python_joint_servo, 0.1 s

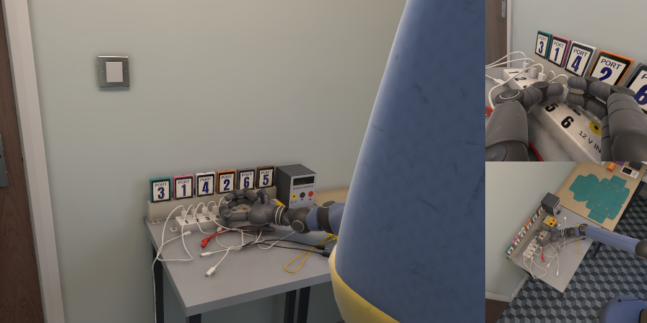R joints 13 19 10 58 -32 19 82, 940 -465 60, 96 29 -5, 29 -93 24, 5, tips 0 -16 161, 15 11 160, -15 12 159. Torso joints 936. Base. Camera 47 349 602, 67 -67 -31, -69 -72 4
arm.servo_j([0.223, 0.333, 0.166, 1.019, -0.559, 0.324, 1.430])
arm.gripper.move(0.005)
arm.move_thumb(0.000, -0.016, 0.161)
arm.move_index(0.015, 0.011, 0.160)
arm.move_middle(-0.015, 0.012, 0.159)
torso.move(0.936)
base.move(0.000, 0.000, 0.000)

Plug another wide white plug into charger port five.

arm.servo_j([0.216, 0.317, 0.178, 1.031, -0.536, 0.309, 1.427])
arm.gripper.move(0.000)
arm.move_thumb(0.000, -0.004, 0.152)
arm.move_index(0.015, 0.003, 0.156)
arm.move_middle(-0.015, 0.003, 0.156)
